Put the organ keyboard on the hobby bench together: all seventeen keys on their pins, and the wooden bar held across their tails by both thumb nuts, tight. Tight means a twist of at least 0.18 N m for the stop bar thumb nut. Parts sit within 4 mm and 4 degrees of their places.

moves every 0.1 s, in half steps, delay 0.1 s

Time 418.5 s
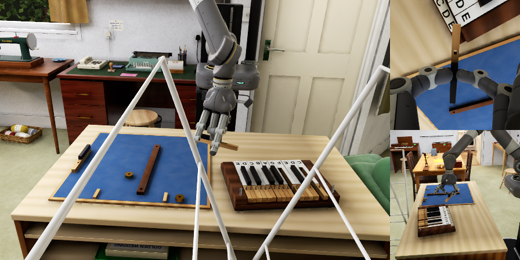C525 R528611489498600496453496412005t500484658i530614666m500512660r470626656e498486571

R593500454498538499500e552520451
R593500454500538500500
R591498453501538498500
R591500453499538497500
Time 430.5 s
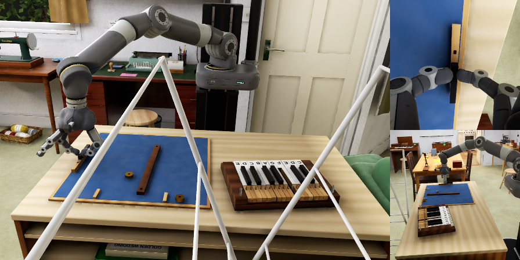C525 R410628487495600500400495504005t500484658i530619662m500512660r470619662e465528566

R500486500i500492506r500492506
R502476501i500492505r500494504
R502470501i500492505r500498501
R500466500i500492505
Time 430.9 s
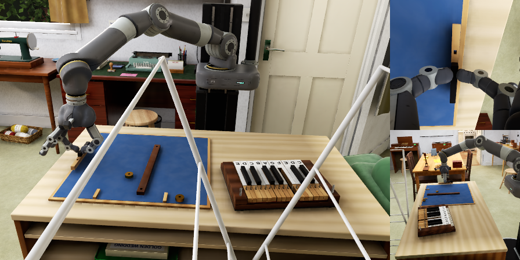C525 R410625487495600500400495504005t500485658i530609669m500512660r470607671e465526566

R500470500i500492505
R501476498i500492504
R501484498
Rt500506496i500496502r500505497
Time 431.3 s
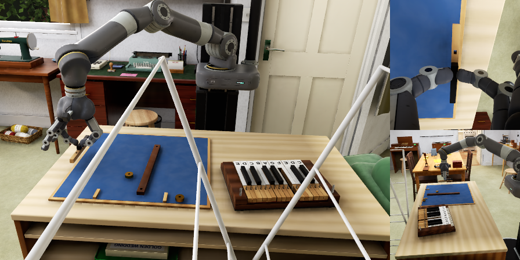C525 R410619487495600500400495504005t500485658i530599674m500512660r470603673e466523567

Ri500496501
hold
hold
Ri500506497r500502498
hold
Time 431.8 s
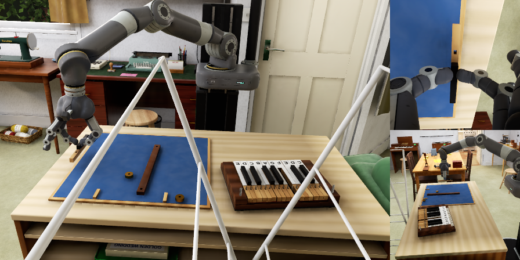C525 R410618487495600500400495504005t500485658i530594676m500512660r470608671e466523567

Ri500506497r500502498
Ri500506497r500503498
Ri500506497r500503498
Ri500506497
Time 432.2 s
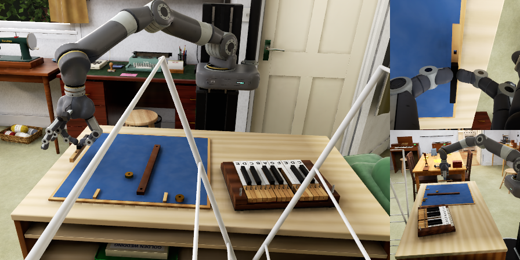C525 R410619487495600500400495504005t500485658i530601673m500512660r470604673e466523567

Ri500506496
Ri500506496r500503498
hold
hold
